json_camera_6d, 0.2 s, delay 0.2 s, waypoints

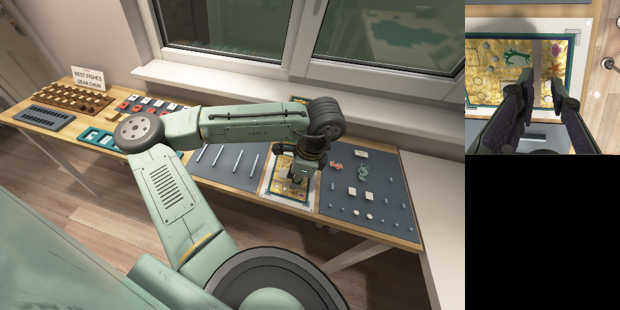R 185 76 579, 2 59 81, -33 77 -55, 21. Base. Camera 547, 0 -64 -77
{"arm": {"position": [0.185, 0.076, 0.579], "rotation": [0.945, 0.252, -0.208, -0.326, 0.770, -0.548], "gripper": 0.021}, "base": [0.000, 0.000, 0.000]}

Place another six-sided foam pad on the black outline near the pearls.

{"arm": {"position": [0.268, 0.105, 0.551], "rotation": [0.945, 0.253, -0.207, -0.326, 0.779, -0.535], "gripper": 0.021}, "base": [0.000, 0.000, 0.000]}
